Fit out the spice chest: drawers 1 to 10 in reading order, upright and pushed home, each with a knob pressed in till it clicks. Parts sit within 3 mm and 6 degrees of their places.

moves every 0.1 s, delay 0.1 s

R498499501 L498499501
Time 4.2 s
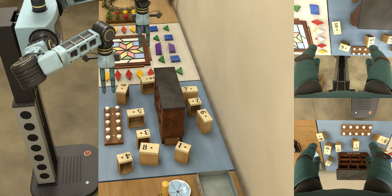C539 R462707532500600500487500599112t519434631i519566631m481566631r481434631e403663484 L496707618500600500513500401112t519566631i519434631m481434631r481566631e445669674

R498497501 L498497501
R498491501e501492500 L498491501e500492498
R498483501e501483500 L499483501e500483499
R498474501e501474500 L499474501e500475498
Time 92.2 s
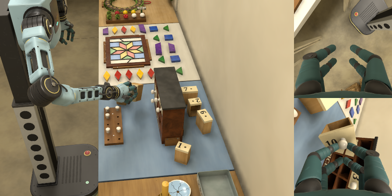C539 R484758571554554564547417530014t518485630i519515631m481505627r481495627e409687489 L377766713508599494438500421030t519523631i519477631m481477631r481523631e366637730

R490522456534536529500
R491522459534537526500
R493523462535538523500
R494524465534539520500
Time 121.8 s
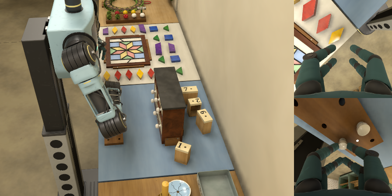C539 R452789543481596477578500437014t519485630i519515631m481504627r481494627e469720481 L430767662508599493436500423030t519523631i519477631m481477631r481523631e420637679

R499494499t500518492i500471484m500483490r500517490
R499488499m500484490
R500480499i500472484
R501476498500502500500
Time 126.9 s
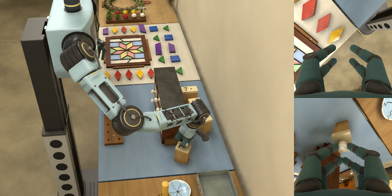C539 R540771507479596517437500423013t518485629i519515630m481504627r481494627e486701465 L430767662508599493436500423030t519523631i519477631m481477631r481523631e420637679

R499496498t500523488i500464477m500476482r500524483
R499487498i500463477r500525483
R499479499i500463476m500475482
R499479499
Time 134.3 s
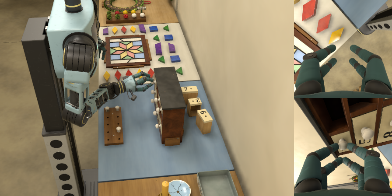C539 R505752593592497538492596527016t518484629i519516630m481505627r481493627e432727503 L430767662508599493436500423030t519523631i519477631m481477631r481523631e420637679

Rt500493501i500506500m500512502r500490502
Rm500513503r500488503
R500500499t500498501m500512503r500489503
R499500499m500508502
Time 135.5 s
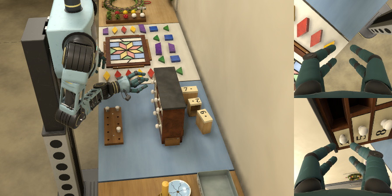C539 R497751589592502540490598518030t518477631i519523631m481523631r481477631e425725498 L433772643517599498431511428030t519523631i519477631m481477631r481523631e418653682

R492508429481474496500 L523526431513508510500
R490509423485471495500 L524520428513509515500
R487511422487470495500 L523511426513510519500
R485512423488469495500 L522503426511511520500
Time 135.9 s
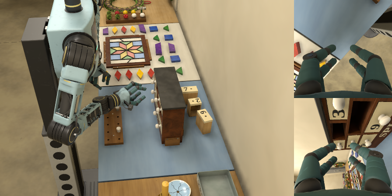C539 R494754568578511562492599492030t518477631i519523631m481523631r481477631e427719468 L440782620510599511424515436030t519523631i519477631m481477631r481523631e433687678

R482514424487469495500 L519497430509511518500
R479515425486469496500 L515494438507509515500
R476515426483471496500 L509496454505507511500e528529452
R473514427480473497500 L505499471503505507500
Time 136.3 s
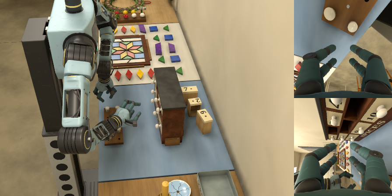C539 R487759543551519584504597475030t518477631i519523631m481523631r481477631e445698441 L447783596491597523415505448030t519523631i519477631m481477631r481523631e449710658

R470513428476475497500 L502501486501503504500
R469512430472477497500
R468511431469479496500
R467509431467481496500
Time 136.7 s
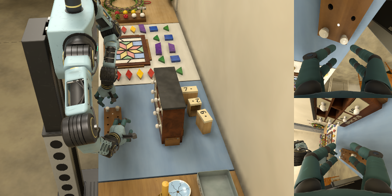C539 R477764518526541587518587453030t518477631i519523631m481523631r481477631e452676432 L448782588485595527412500452030t519523631i519477631m481477631r481523631e454714649

R467507431465483495500
R467505431463484494500
R469503430462484494500
R470500430461483493500
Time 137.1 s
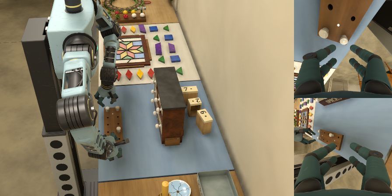C539 R466767494513573567535560428030t518477631i519523631m481523631r481477631e452656430 L448782588485595526412500452030t519523631i519477631m481477631r481523631e454714649

R472498429461480493500
R474496431462477494500
R479495436467475495500
R485494444473474497500e488480506
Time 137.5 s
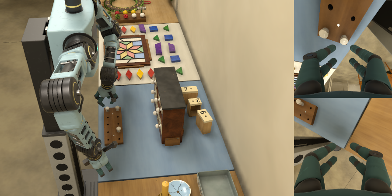C539 R456767468509595531557521420030t518477631i519523631m481523631r481477631e442642431 L448782588485595526412500452030t519523631i519477631m481477631r481523631e454714649

R492495461482478499500e501487504
R497497478490483500500e508492502
R500499491
R500500498498496500500
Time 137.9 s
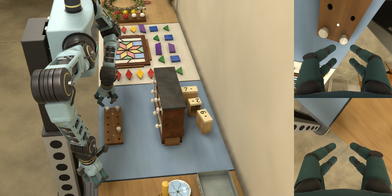C539 R452766452507599509577501436030t518477631i519523631m481523631r481477631e439637433 L448782588486595526412500452030t519523631i519477631m481477631r481523631e454714649

R500499500499499500500
R499499501
hold
hold
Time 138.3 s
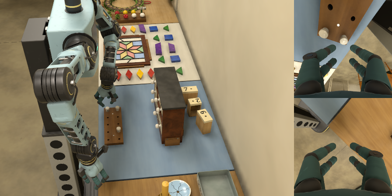C539 R453766451506599508579500439030t518477631i519523631m481523631r481477631e440637433 L448782588486595526412500452030t519523631i519477631m481477631r481523631e454714649

hold
R499500502
R498499502 L499500502
hold
R499499502
hold
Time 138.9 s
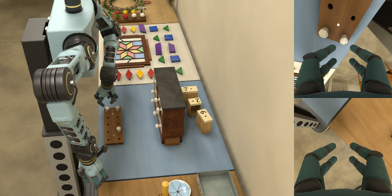C539 R452766452506600508579500438030t518477631i519523631m481523631r481477631e440636433 L448782589486595526412500452030t519523631i519477631m481477631r481523631e454714649

hold
L500500501
L499505501
L498512501
L497517501
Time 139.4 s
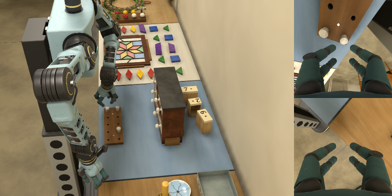C539 R452766452506599508579500439030t518477631i519523631m481523631r481477631e440637433 L448783589486595526412500452030t519523631i519477631m481477631r481523631e454714649

L498517501
L499513501t500494500i500506500m500506500r500494500
L499508501
Lt500494500i500506500m500506500r500494500
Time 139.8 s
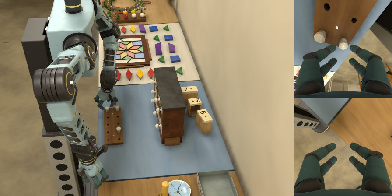C539 R452766452506599508579500439030t518477631i519523631m481523631r481477631e440637433 L448788589485595526412500452028t519522631i519478631m481478631r481522631e453715648

L499502501t500495500i500506500m500506500r500494500
Lt500492497i500511496m500511496r500489496
Lt500484493i500524489m500523489r500477489
Lt500480490i500531483m500527484r500473484
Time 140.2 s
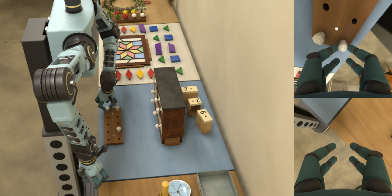C539 R452766452506599508579500439030t518477631i519523631m481523631r481477631e440637433 L448789589486595526412500452016t519516631i519483632m481486631r481514631e453715648

L500500501t500484492i500527486m500516491r500484491
Lt500485494i500526488m500513494r500487494
Li500525488m500512494r500488494
L499497501t500486494m500512494r500488494
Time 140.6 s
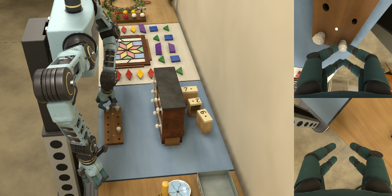C539 R452766452506599508579500439030t518477631i519523631m481523631r481477631e440637433 L448789589486595526412500452014t519514630i519484631m481495627r481505627e453715648

L499491501t500486494i500523489m500511494r500489494
L499484501t500487495i500522490m500510495r500490495
L500478501
L503474501499507500500
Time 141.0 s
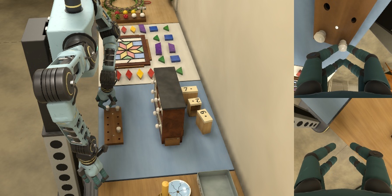C539 R452766452506599508579500438030t518477631i519523631m481523631r481477631e440637433 L448787589486595526412500452014t519514630i519484631m481494627r481506627e453715649

L509472501498519501500t500488496i500521491m500509496r500491496e516491503
L519467500495533503500e526485504
L530461498492544505500e534477506
L541454497489550507500i500520491m500508496r500492496
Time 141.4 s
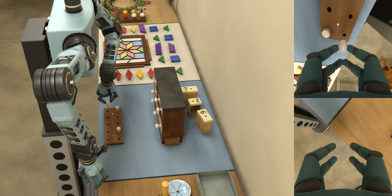C539 R452766452506599508579500439030t518477631i519523631m481523631r481477631e440637433 L450777589490596525405498469015t519515631i519484631m481494628r481506628e457712650

L549449496486553507500t500490496i500518492m500506497r500494497
L555447494483553506500i500517493m500505498r500495498
L560447494481551504500t500491497i500516494
L562448493480547503500m500504498r500496498
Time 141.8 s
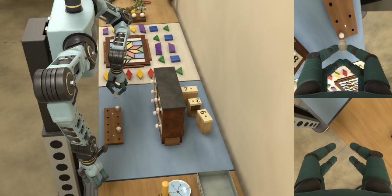C539 R452766452506599508579500439030t518477631i519523631m481523631r481477631e440637433 L466760587495599515405491530015t519515631i519484631m481494628r481506628e469700655

L564450493479544501500
L566451493478540500500t500492497i500515494
L568453493478538499500m500503498r500497498
L570456494478535497500i500514495m500503499r500497499
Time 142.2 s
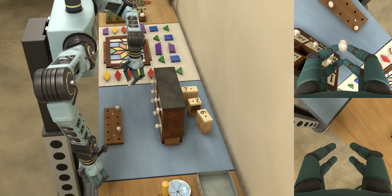C539 R452766452506599508579500439030t518477631i519523631m481523631r481477631e440637433 L488743584494600493435501576015t519515631i519484631m481494628r481506628e473686662

L572460495479532496500i500515494
L574464495481530494500t500491497i500516493m500505498r500495498e517487489
L576470496482529492500e522490481
L577479497485529488500e524493475
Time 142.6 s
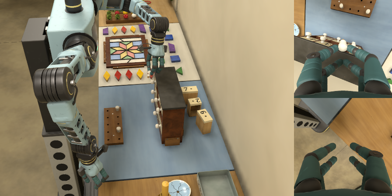C539 R452766452506600508579500439030t518477631i519523631m481523631r481477631e440637433 L513729581490595472469524592015t519515631i519484631m481494628r481506628e477679661

L578489499488529485500i500515494m500504498r500496498e526497468
L575504499492531481500e525501463
L570520500496534477500e523504460
L559536500500537473500t500492498i500514495m500503499r500497499e518507462
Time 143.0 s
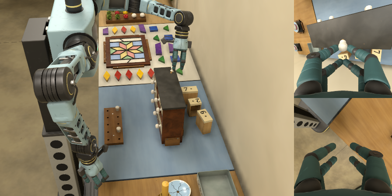C539 R453766452506600508579500438030t518477631i519523631m481523631r481477631e440637433 L540724580491591460507540591015t519515631i519484631m481494628r481506628e486678651

L547551500504541470500e512511466
L533562499507545469500
L520569498509549470500t500493497i500512495m500502499r500498499
L509567498510549474500t500494498i500510497m500499500r500501500
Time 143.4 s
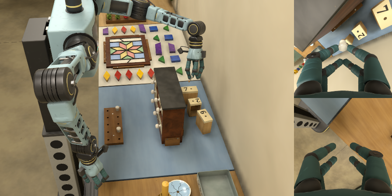C539 R453766452506600508579500439030t518477631i519523631m481523631r481477631e440637433 L559739579502593463560529575015t519515631i519484631m481493628r481507628e491681638

L501560498510546480500t500495498i500509497m500498500r500502500
L497546499508537486500
L495530499505526492500t500494498i500511496m500501500r500499500
L496517500503515496500t500492497i500514495m500504499r500496499
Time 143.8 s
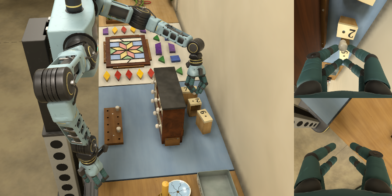C539 R453766452506600508579500438030t518477631i519523631m481523631r481477631e440636433 L562760578507595469594504533016t519516631i519484631m481492628r481508628e491688629

Lt500490497i500516494m500506498r500494498
hold
Lt500491497i500514494m500503498r500497498
Lt500493497i500512495m500502499r500498499
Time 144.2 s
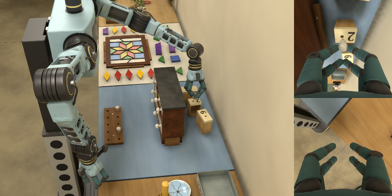C539 R453766452506600508579500439030t518477631i519523631m481523631r481477631e440637433 L561764578506595471598500520015t519515631i519484631m481494628r481506628e491689626

Lt500494498i500511496m500499500r500501500
Li500510496
Lt500493498i500512496m500502500r500498500
L498498501t500492497i500514495m500504499r500496499
hold
Li500513495m500503499r500497499
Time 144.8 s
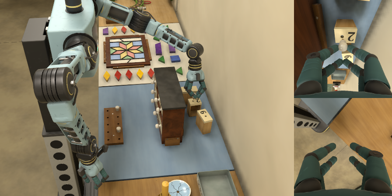C539 R453766452506600508579500439030t518477631i519523631m481523631r481477631e440637433 L561764578506595471598500520015t519516631i519484631m481493628r481507628e491689626

Lt500493498i500512496m500501499r500499499
Lt500494498i500511496
Li500510496m500499500r500501500
L498500501
L498505501t500493498i500512496m500501500r500499500
L497509502t500492497i500513495m500503499r500497499
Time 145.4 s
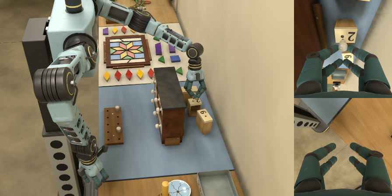C539 R453766452506600508579500439030t518477631i519523631m481523631r481477631e440637433 L561764578506596471598500520016t519515631i519484631m481492628r481508628e491689627

L497511502i500514495m500504498r500496498
L498510501i500513495r500497499
L499509500m500502499
L499509500
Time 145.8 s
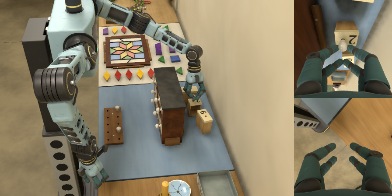C539 R453766452506600508579500439030t518477631i519523631m481523631r481477631e440637433 L561768578506595471598500520015t519515631i519484631m481494628r481507628e491690625

L498506501
L498503501
hold
hold
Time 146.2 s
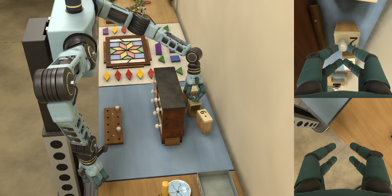C539 R453766452506600508579500439030t518477631i519523631m481523631r481477631e440637433 L560770578506595471598500520015t519515631i519484631m481493628r481507628e491691623

hold
L499503501
L499506501
L499508501
L499510501
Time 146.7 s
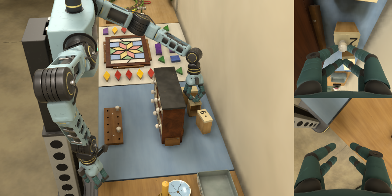C539 R452766452506599508579500439030t518477631i519523631m481523631r481477631e440637433 L561771578506595471598500520015t519515631i519484631m481493628r481507628e491691623

L499511501t500491497i500516494m500505498r500495498
L499510501t500489496i500518493m500508496r500493496
L499508502i500519493m500509496r500492496
L499505501t500489496i500519492r500492496
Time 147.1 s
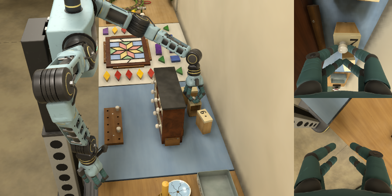C539 R452766452506599508579500439030t518477631i519523631m481523631r481477631e440637433 L561772578507596471598499520014t518515630i519484630m481494628r481506628e491692620

L499500501t500487495i500520492m500509495r500491495
L499493501
L499483502
L499475501e503490518
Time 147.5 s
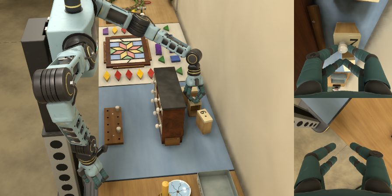C539 R452766452506599508579500439030t518477631i519523631m481523631r481477631e440637433 L561772578506596472598500520014t518515630i519484631m481494627r481506628e491692621

L497478501e504491514
hold
hold
hold
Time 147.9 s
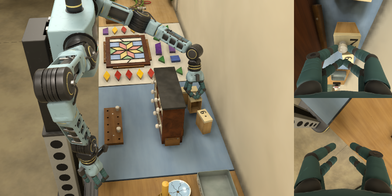C539 R452766452506600508579500439030t518477631i519523631m481523631r481477631e440637433 L560765578506596471598499520014t518515630i519484631m481494627r481506627e491689627

hold
hold
hold
L499498502
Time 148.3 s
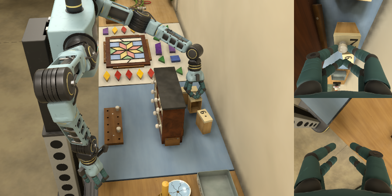C539 R453766452506600508579500439030t518477631i519523631m481523631r481477631e440637433 L561765578506596471598500520014t518515630i519484631m481494627r481506627e491689626

L500494502500498497500
L503488503500495494500
L506477506500492486500
L509466509499490479500
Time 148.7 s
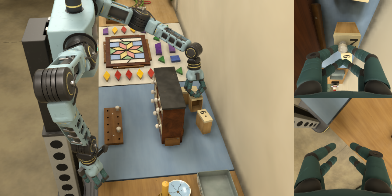C539 R453766452506599508579500438030t518477631i519523631m481523631r481477631e440636433 L562763579511595472597495524014t518515630i519484631m481494627r481506627e491689629

L508456511498489472500
L506450511496490468500
L500449508494491466500
L494451506493493467500
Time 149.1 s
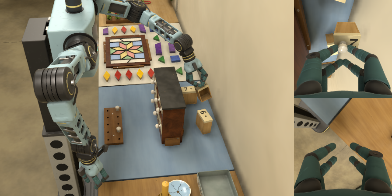C539 R453766452506600508579500439030t518477631i519523631m481523631r481477631e440637433 L566748583545585474587465536014t518515630i519484631m481494627r481506627e486686646

L487454503492495469500
L481456502492497470500
L475459500492498471500
L469462498492498472500
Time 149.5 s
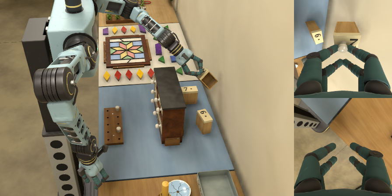C539 R453766452506599508579500438030t518477631i519523631m481523631r481477631e440637433 L562732583574560471566440545014t518515630i519484631m481494627r481506627e476687658

L463465496492498473500
L457467494491499474500
L451471492491499475500
L446475490490499477500
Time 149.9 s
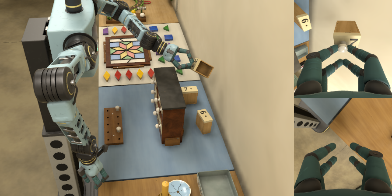C539 R452766452506599508579500439030t518477631i519523631m481523631r481477631e440637433 L550719582589532468545427552014t518515630i519484631m481494627r481506627e463694665

L441479488490499479500e463520503
L438484487490499481500
L434489486489499483500
L430495484488498485500t500488496m500509496r500492496
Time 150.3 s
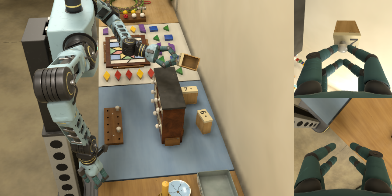C539 R452766452506600508579500439030t518477631i519523631m481523631r481477631e440637433 L529711577594506466527425561014t518515630i519484631m481494627r481506627e450700666

L427501483486497487500
L426508483484497489500e468524482
L426518483482496491500t500489496i500520492m500508497e470525477
L428527484480495493500i500518493m500506497r500494497e472526471
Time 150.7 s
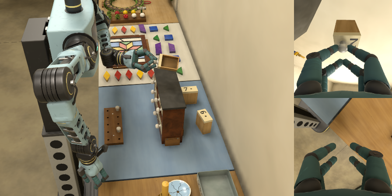C539 R452766452506600508579500439030t518477631i519523631m481523631r481477631e440637433 L505711572595487470514434574014t518515631i519484631m481494628r481506627e438708663

L433538485476493495500t500490496i500517493m500505497e473529463
L440547487473491496500t500491497i500516494m500505498r500496498e476529455
L454557492470490497500i500515494m500504498e481528450
L469562497469490497500
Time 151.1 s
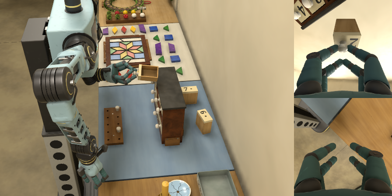C539 R452766452506600508579500439030t518477631i519523631m481523631r481477631e440637433 L483724567595475484504457590015t519515631i519484631m481494628r481506628e429717652

L487559502470490497500r500496499
L500551506473491497500t500491497
L507535507480494497500
L508521506486496497500t500492497i500514495m500503499r500497498
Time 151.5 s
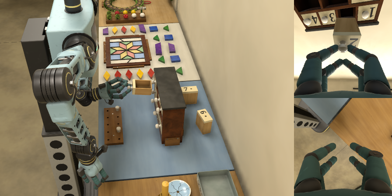C539 R452766452506599508579500439030t518477631i519523631m481523631r481477631e440637433 L478743568595468505492491599015t519515631i519484631m481494628r481506628e425725635

L505510504m500502499
Li500513495r500498499
L501501501
Li500514495m500503499r500497499
